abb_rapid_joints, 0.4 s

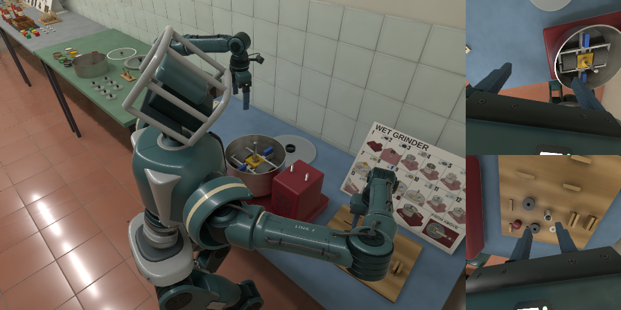R joints 99 53 -109 92 95 -79 -7, 492 -301 121, -1 0 -100, 71 -71 -1, 43. L joints 142 56 -114 113 124 -99 43, 360 249 354, -1 0 -100, -18 -98 0, 110. Torso joints 327. Base. Camera -136 -656 952, 34 68 -65, 88 -47 -4
T_ROB_R: MoveAbsJ [99.0,53.2,-108.5,92.4,95.4,-78.9,-7.2], vmax, fine, tool0;
T_ROB_R: g_MoveTo 42.8;
T_ROB_L: MoveAbsJ [142.0,56.0,-113.7,113.0,123.5,-99.0,43.3], vmax, fine, tool0;
T_ROB_L: g_MoveTo 110.0;
Set_torso [326.9];
Set_base [0.0,0.0,0.0];

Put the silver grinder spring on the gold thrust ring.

T_ROB_R: MoveAbsJ [95.2,53.0,-109.0,89.9,93.5,-75.4,-9.1], vmax, fine, tool0;
Set_base [0.1,0.1,0.0];
